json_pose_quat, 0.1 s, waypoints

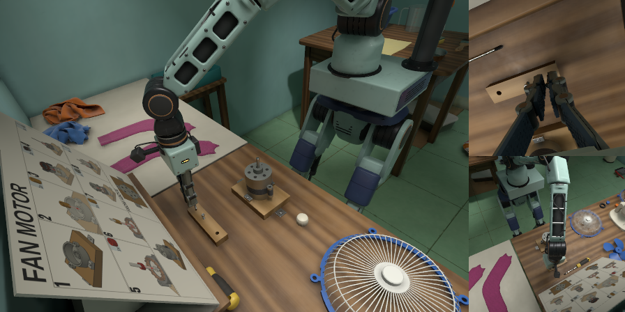R 608 -79 835, 1 1 -100, -14 -99 -1, 8. Base. Camera 789 385 1338, -46 -63 -63, -76 65 -10
{"arm": {"position": [0.608, -0.079, 0.835], "rotation": [0.003, -0.998, 0.068, -0.005], "gripper": 0.008}, "base": [0.000, 0.000, 0.000]}

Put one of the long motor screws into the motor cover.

{"arm": {"position": [0.570, -0.075, 0.877], "rotation": [0.003, -0.974, 0.227, -0.001], "gripper": 0.000}, "base": [0.000, 0.000, 0.001]}
